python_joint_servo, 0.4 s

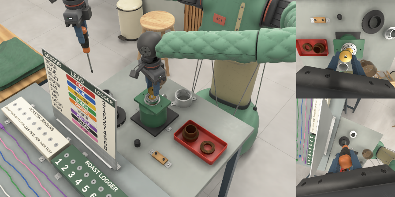R joints 118 49 -92 94 109 -107 -67, 768 -306 403, 0 1 -100, -91 -41 -1, 29. L joints 115 21 -106 104 -69 79 55, 691 -74 197, 0 0 -100, -39 -92 0, 36. Torso joints 513. Camera 1343 394 989, -55 -42 -72, -56 83 -5
right.servo_j([2.055, 0.861, -1.609, 1.641, 1.910, -1.859, -1.165])
right.gripper.move(0.029)
left.servo_j([2.014, 0.366, -1.849, 1.820, -1.200, 1.371, 0.956])
left.gripper.move(0.036)
torso.move(0.513)

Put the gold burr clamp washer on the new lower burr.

right.servo_j([2.055, 0.860, -1.609, 1.642, 1.910, -1.859, -1.164])
right.gripper.move(0.023)
left.servo_j([2.007, 0.345, -1.863, 1.831, -1.209, 1.342, 0.982])
left.gripper.move(0.001)
